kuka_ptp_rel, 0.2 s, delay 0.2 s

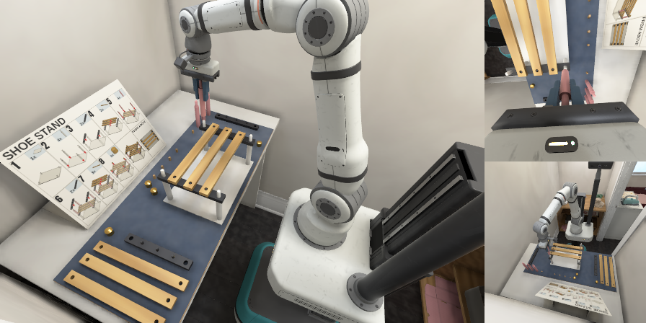R joints 20 18 92 0 70 70, 545 -182 1131, 0 0 -100, 100 -1 0, 18. Torso joints 503. Base. Camera 198 428 1572, 20 -64 -74, -93 -35 6

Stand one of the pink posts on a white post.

PTP_REL {A1 -0.01, A2 0.50, A3 1.17, A4 0.00, A5 -1.67, A6 0.02}
GRIP(9.9)
